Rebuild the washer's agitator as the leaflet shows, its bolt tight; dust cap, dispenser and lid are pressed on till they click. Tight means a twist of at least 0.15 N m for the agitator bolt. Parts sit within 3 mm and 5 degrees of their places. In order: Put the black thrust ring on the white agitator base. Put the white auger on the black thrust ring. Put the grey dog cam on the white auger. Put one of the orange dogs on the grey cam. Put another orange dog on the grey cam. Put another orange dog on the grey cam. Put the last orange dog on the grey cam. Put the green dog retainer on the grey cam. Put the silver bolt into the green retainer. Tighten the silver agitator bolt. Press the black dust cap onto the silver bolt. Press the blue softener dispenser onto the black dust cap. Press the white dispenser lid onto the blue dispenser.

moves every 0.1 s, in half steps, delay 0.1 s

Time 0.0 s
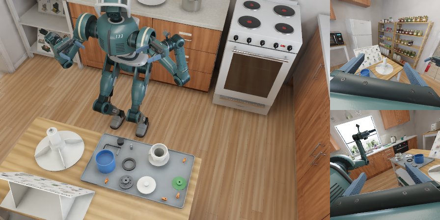C549 R378766590583507444444509418110e333832649 L477728539416508447449517584110e536797576

hold
R500496500 L500496500
R500484500e500484500 L500484500e500484500
R500468500e500466500 L500466500e500468500
R500454500e498454498 L500452500e502452500
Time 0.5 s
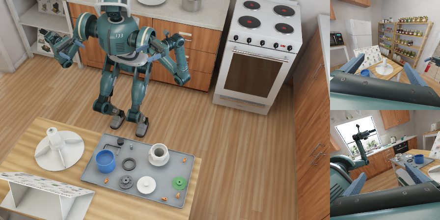C549 R378762590583507444444509418110e332828649 L477724538416508447449517584110e536793576

R500448500e493450493 L500448500e504446501
R500450500e493452495 L500450500e504450501
R500456500e498456498 L500456500e500456500
R500458500e502458500 L500458500e500460500
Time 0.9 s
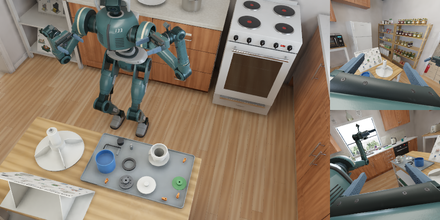C549 R378752590583507444444509418110e331818648 L477714539416508447449517584110e537783576

R500458500e502458500 L500460500e498460500
R500460500e502460502 L500460500e498460500
R500460500e502460502 L500460500e498462500
R500468500e509464507 L500468500e496468501
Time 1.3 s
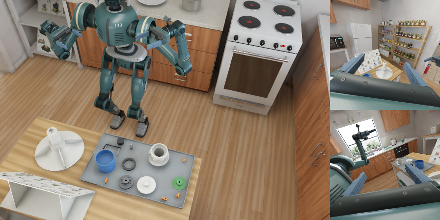C549 R378743590583507444444509418110e332810648 L477705538416508447449517584110e537774576

R500482500e511478510 L500482500e494484501
hold
L500500500
hold
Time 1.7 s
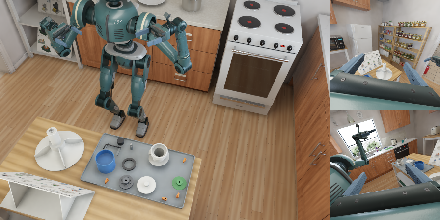C549 R378741590583507444444509418110e333807649 L477703538416508447449517584110e536772576

hold
hold
B501501500
B502503501
B504507502
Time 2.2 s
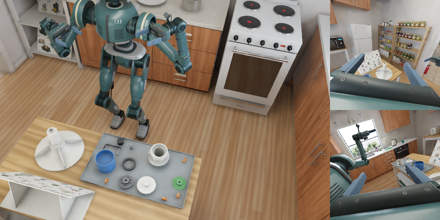C549 R378741589583507444444509418110e333807648 L477703538416508447449517584110e536772576

B507510503
B509513504
B511516505
B513520506
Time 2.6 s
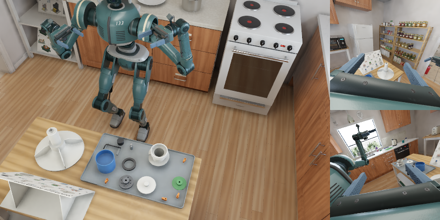C549 R382741584584507445445509417110e337807642 L482703534416508446448517583110e541772572

B515523507
B516525508
B518527508
B519530509
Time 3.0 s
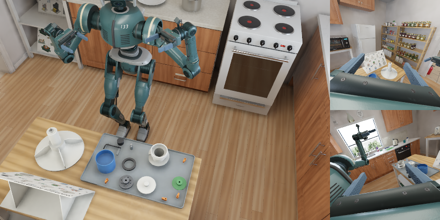C549 R392741573585507447447509416110e345807630 L493703525417508444446517582110e550772564

B521532510
B522534511
B524536511
B525537511
